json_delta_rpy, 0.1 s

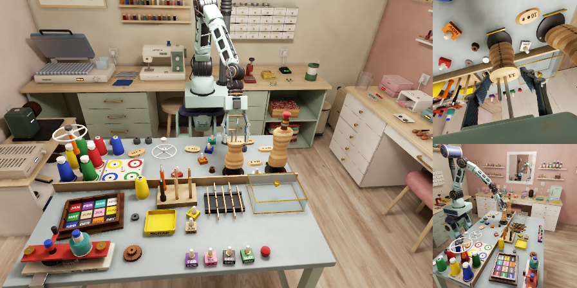R 561 117 1052, 47 0 -88, 0 100 0, 82. Base. Camera 1508 -73 1683, -82 9 -57, 9 100 3

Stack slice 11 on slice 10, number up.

{"arm": {"grip": 0.63}}
